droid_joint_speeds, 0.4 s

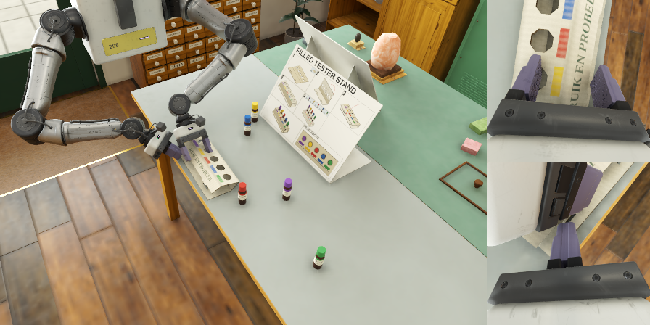R joints 55 36 -77 107 25 -36 -138, 565 -31 22, 62 62 -48, 70 -71 0, 0. L joints 91 16 -113 95 -141 67 100, 618 22 45, 71 1 -70, 1 -100 0, 68. Torso joints 303. Base. Camera 1516 -334 986, -60 36 -72, 50 86 1

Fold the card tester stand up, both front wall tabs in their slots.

[-0.02, 0.00, 0.00, -0.02, -0.02, 0.02, 0.00, 1.00, -0.08, 0.03, -0.02, -0.01, -0.11, -0.09, 0.10, 0.36, 0.012, 0.000, 0.000, 0.000]
